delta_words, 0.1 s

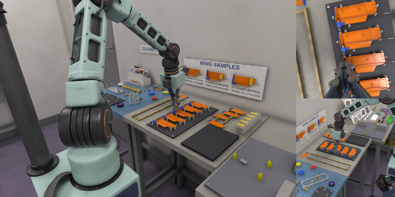R 106 391 822, 10 99 13, 72 2 -70, 0. Base. Camera 423, -3 38 92, 100 7 0

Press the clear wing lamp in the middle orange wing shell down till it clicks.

R right 1 down 2 near 1 tipaway 0 B500500500
